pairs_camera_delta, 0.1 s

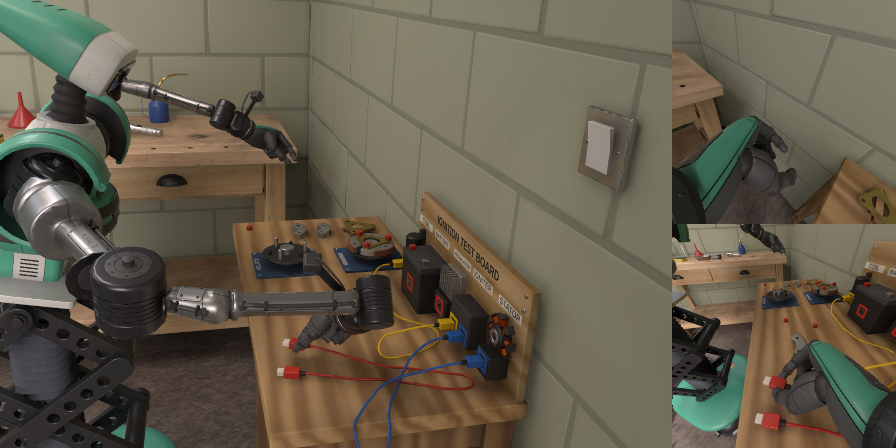R -57 195 1042, -62 68 39, 21 -34 92, 4, tips 16 33 124, 16 61 125, 6 44 69, -10 40 61, -21 39 55. L -125 -179 1721, 65 76 6, -31 33 -89, 15, tips 14 -26 124, 15 -68 125, 7 -43 74, -10 -41 66, -22 -39 60. Base. Camera 598, 3 -93 -36

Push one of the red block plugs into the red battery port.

R: position x=+8 y=-23 z=+8 rotation rx=+0.0 ry=+13.2 rz=+4.8 grip=-4 thumb thumb_x=+0 thumb_y=+13 thumb_z=-4 index index_x=+2 index_y=-12 index_z=-4 middle middle_x=+0 middle_y=+0 middle_z=-2 ring ring_x=+0 ring_y=+0 ring_z=-2 little little_x=+0 little_y=+0 little_z=-2 | L: position x=+0 y=+0 z=+0 grip=+1 thumb thumb_x=-1 thumb_y=+0 thumb_z=+0 index index_x=+0 index_y=+0 index_z=+0 middle middle_x=+0 middle_y=+0 middle_z=+0 ring ring_x=+0 ring_y=+0 ring_z=+0 little little_x=+0 little_y=+0 little_z=+0 | base forward=+0 left=+0 turn_left=+0.0
